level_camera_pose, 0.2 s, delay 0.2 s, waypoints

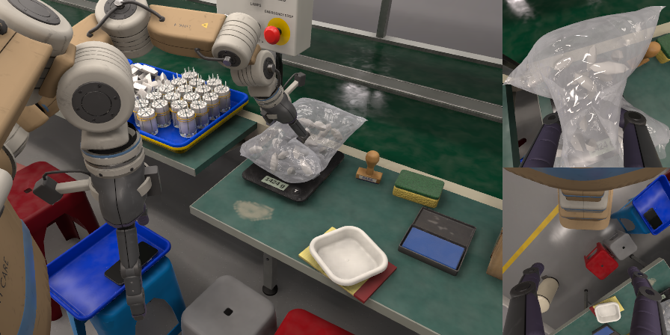R -146 415 361, 0 100 0, -16 0 99, 126, tips 0 -74 146, 0 74 147. L 93 546 828, 40 86 31, 62 0 -79, 0, tips 0 16 144, 0 0 143. Camera 1387, -1 61 79, 100 2 0
R464604340500600500484500599126t500500500i500500500 L523636457540586531562500421000t500500500i500500500

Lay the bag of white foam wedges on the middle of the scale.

L523638457539586531562500421126t500558502i500424503
